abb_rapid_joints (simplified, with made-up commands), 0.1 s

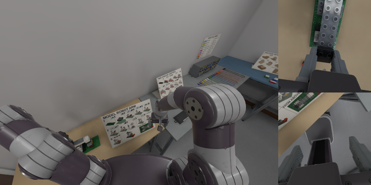R joints -13 -1 26 122 0 32 13, 325 -128 268, 0 0 -100, 0 -100 0, 94. L joints 63 32 24 101 17 30 -140, 250 485 153, 9 -16 -98, -88 -48 0, 30. Torso joints 841. Base. Camera 24 0 872, 72 -1 -69, -1 -100 0
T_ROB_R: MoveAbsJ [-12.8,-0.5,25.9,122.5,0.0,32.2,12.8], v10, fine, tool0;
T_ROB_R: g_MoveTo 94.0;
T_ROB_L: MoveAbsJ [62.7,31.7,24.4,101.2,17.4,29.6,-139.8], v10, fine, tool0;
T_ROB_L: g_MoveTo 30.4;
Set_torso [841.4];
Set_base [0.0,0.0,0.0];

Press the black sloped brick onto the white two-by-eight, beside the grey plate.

T_ROB_R: MoveAbsJ [-12.8,-0.5,25.9,122.4,0.0,32.3,12.9], v10, fine, tool0;
T_ROB_L: MoveAbsJ [62.6,32.5,24.3,100.5,17.2,29.6,-139.6], v40, fine, tool0;
T_ROB_L: g_MoveTo 20.5;
Set_base [-0.1,-0.1,0.0];
